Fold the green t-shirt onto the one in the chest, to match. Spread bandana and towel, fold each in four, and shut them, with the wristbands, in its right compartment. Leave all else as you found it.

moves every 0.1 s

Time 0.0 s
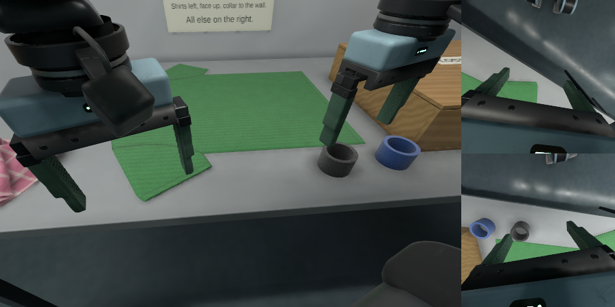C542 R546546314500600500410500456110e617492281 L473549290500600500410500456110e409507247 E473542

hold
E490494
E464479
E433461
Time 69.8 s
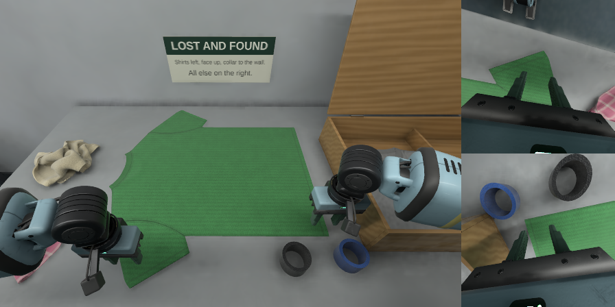C546 R562633314500600500400500501044e625569271 L440634292500600500400500500044e368574262 E500546

R500540502 L501538488
R500531501 L500530493
R500522500 L500521498
R500513500 L500512500
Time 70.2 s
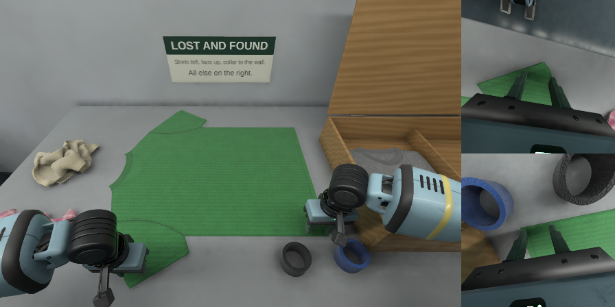C546 R563648314500600500400500501044e623574271 L440648288500600500400500501044e369579259 E500546

R500507500 L500507500
R500505500500501500500 L500505500e500498501
R500505500 L500505500
hold
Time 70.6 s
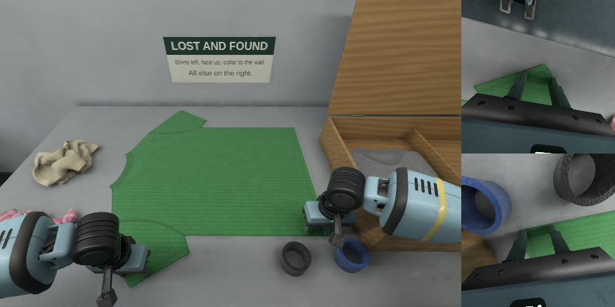C546 R563650314500600500400500501044e622575271 L440650289500600500400500501044e370580260 E500546

R500501500
L500500500
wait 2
R500501501 L500501500
L500502500
R500502501 L500503500
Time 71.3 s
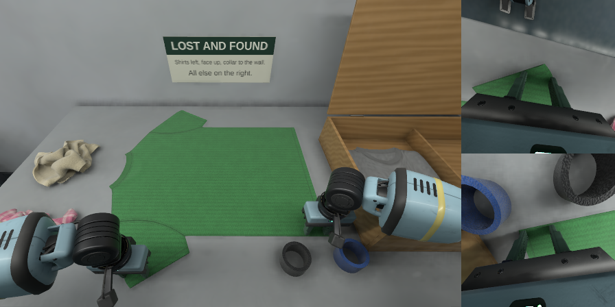C546 R563651315500600500400500501044e622575271 L440651289500600500400500501044e370580260 E500546

R500502502
L499502500
hold
R499500500
L500502501500500500497
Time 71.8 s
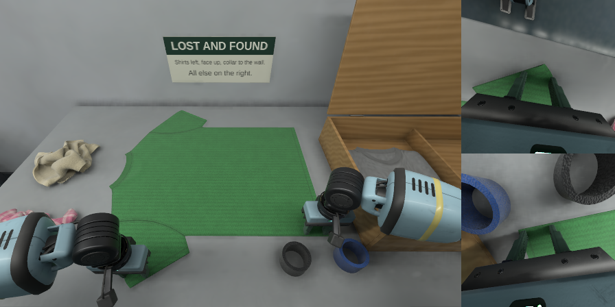C546 R563651315500600500400500501044e622576272 L440651289500600500400500501044e370580260 E500546

L500502501500500500490
L499502500
L499502500500500501509
hold
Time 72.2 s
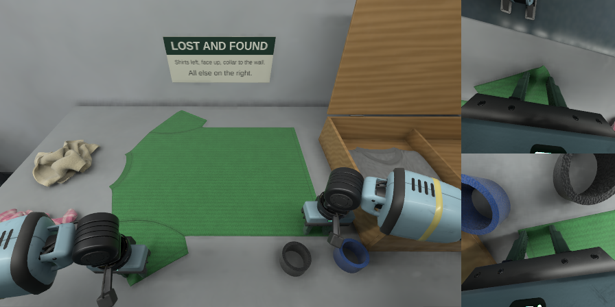C546 R562651315500600500400500501044e622576272 L440651289501600500400501501034e370580260 E500546

hold
hold
R500501500500499501500 L499503499500500501489
R500502500500499501492 L499503500
